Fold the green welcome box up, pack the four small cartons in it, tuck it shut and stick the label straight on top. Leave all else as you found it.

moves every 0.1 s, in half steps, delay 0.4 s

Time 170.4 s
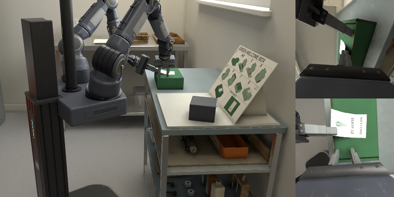C520 R522623685500592538600497507036e496514611 L516619699593537506463593497000e442522700

L520462499
L527454501
L530448501
L533448501
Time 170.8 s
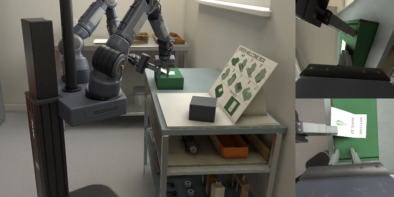C520 R522623685501592538600497507036e496514611 L517617699593537506463593497000e440520699

L535448501
L535450501
L525458499
L514466500
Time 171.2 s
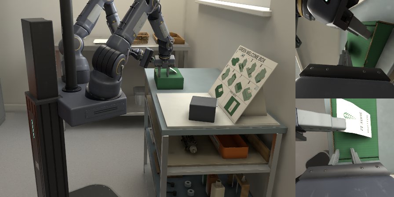C520 R522623685500592538600497507036e496514611 L523608700593537506463593497000e436514695

L504480498
hold
L500498497
hold
